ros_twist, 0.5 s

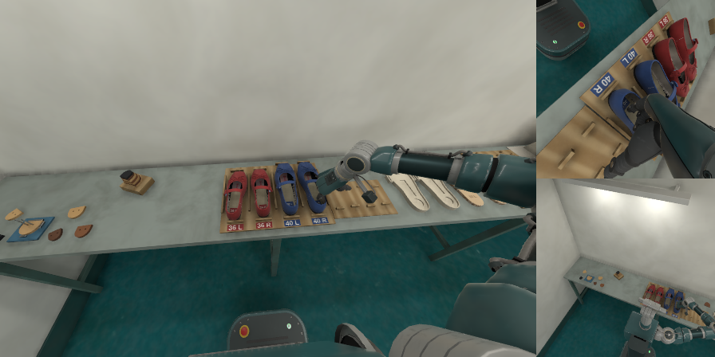R 489 -280 76, 26 -44 -86, 2 89 -46, 70, tips 15 -12 123, 15 101 125, 6 43 74, -10 40 66, -21 39 60. Base. Head -5 50. Camera 130 -12 619, 64 -5 -77, -9 -100 0

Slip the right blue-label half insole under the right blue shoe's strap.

twist: {linear: {x: -0.012, y: 0.006, z: 0.070}, angular: {x: 0.00, y: 0.00, z: 0.00}}
gripper: {position: 0.069}
thumb: {thumb_x: 0.000, thumb_y: 0.000, thumb_z: 0.000}
index: {index_x: 0.000, index_y: 0.000, index_z: 0.000}
middle: {middle_x: 0.000, middle_y: 0.000, middle_z: 0.000}
ring: {ring_x: 0.000, ring_y: 0.000, ring_z: 0.000}
little: {little_x: 0.000, little_y: 0.000, little_z: 0.000}
cmd_vel: {linear: {x: 0.000, y: 0.000}, angular: {z: 0.000}}
head: {pan: 0.00, tilt: 0.00}
